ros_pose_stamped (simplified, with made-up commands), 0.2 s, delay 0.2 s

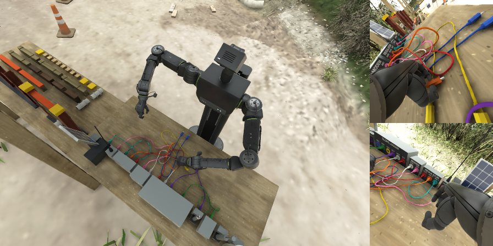R 392 -349 171, -2 26 -96, 100 9 0, 15, tips 14 20 91, 14 59 92, 5 37 62, -9 34 55, -19 34 49. L 462 15 6, -5 -1 -100, -19 98 0, 3, tips 14 -28 90, 16 -49 92, 5 -37 55, -8 -34 50, -18 -33 44. Base. Camera 845 171 1182, -48 -23 -85, -56 83 9
right_pose: {position: {x: 0.3919, y: -0.3493, z: 0.1707}, orientation: {x: -0.670, y: -0.731, z: -0.091, w: 0.096}}
right_gripper: {position: 0.0151}
right_thumb: {thumb_x: 0.0141, thumb_y: 0.0201, thumb_z: 0.0906}
right_index: {index_x: 0.0143, index_y: 0.0589, index_z: 0.0916}
right_middle: {middle_x: 0.0054, middle_y: 0.0367, middle_z: 0.0621}
right_ring: {ring_x: -0.0085, ring_y: 0.0338, ring_z: 0.0552}
right_little: {little_x: -0.0187, little_y: 0.0339, little_z: 0.0490}
left_pose: {position: {x: 0.4622, y: 0.0148, z: 0.0056}, orientation: {x: 0.093, y: -0.995, z: 0.001, w: 0.023}}
left_gripper: {position: 0.0028}
left_thumb: {thumb_x: 0.0140, thumb_y: -0.0275, thumb_z: 0.0903}
left_index: {index_x: 0.0155, index_y: -0.0489, index_z: 0.0920}
left_middle: {middle_x: 0.0055, middle_y: -0.0369, middle_z: 0.0551}
left_ring: {ring_x: -0.0082, ring_y: -0.0338, ring_z: 0.0495}
left_little: {little_x: -0.0177, little_y: -0.0329, little_z: 0.0443}
base: {forward: 0.0000, left: 0.0000, turn_left: 0.000}

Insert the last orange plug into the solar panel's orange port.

right_thumb: {thumb_x: 0.0141, thumb_y: 0.0199, thumb_z: 0.0906}
right_middle: {middle_x: 0.0054, middle_y: 0.0368, middle_z: 0.0618}
right_ring: {ring_x: -0.0085, ring_y: 0.0338, ring_z: 0.0553}
right_little: {little_x: -0.0180, little_y: 0.0338, little_z: 0.0482}
left_pose: {position: {x: 0.4615, y: 0.0150, z: 0.0145}, orientation: {x: 0.093, y: -0.995, z: 0.002, w: 0.023}}
left_gripper: {position: 0.0000}
left_thumb: {thumb_x: 0.0179, thumb_y: -0.0507, thumb_z: 0.0750}
left_index: {index_x: 0.0205, index_y: -0.0249, index_z: 0.0740}
left_middle: {middle_x: 0.0055, middle_y: -0.0369, middle_z: 0.0533}
left_ring: {ring_x: -0.0082, ring_y: -0.0348, ring_z: 0.0477}
left_little: {little_x: -0.0177, little_y: -0.0340, little_z: 0.0435}
